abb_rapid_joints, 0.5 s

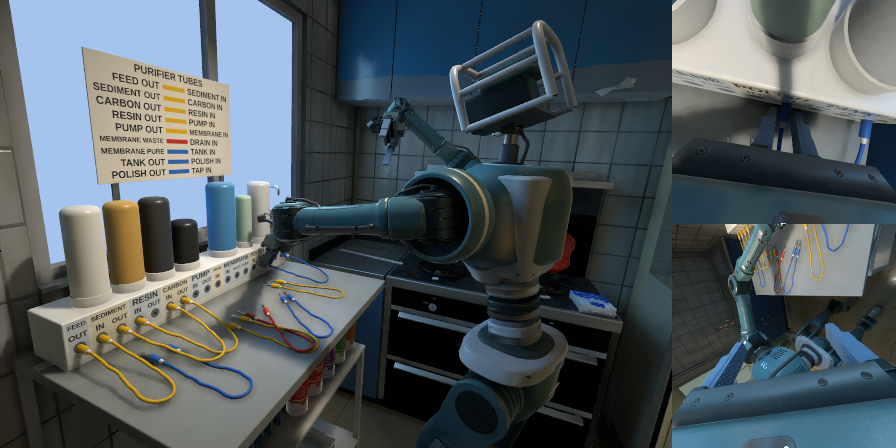R joints 104 25 -58 64 -48 107 -145, 451 -70 437, -32 65 -69, 35 -60 -72, 110. L joints 81 31 -90 68 56 -70 68, 664 246 49, 45 21 -87, 41 -91 -1, 21. Torso joints 459. Base. Camera -293 778 431, 74 -64 -22, -65 -76 4
T_ROB_R: MoveAbsJ [103.8,24.6,-58.1,63.7,-48.1,107.2,-144.5], vmax, fine, tool0;
T_ROB_R: g_MoveTo 110.0;
T_ROB_L: MoveAbsJ [80.8,30.7,-90.0,68.2,56.5,-70.2,68.4], vmax, fine, tool0;
T_ROB_L: g_MoveTo 21.4;
Set_torso [458.6];
Set_base [0.0,0.0,0.0];

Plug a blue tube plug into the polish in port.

T_ROB_R: MoveAbsJ [103.8,24.7,-58.1,63.8,-48.1,107.1,-144.5], vmax, fine, tool0;
T_ROB_L: MoveAbsJ [83.0,44.4,-90.9,93.2,56.1,-73.4,71.3], vmax, fine, tool0;
T_ROB_L: g_MoveTo 18.4;
Set_base [0.2,0.1,0.0];
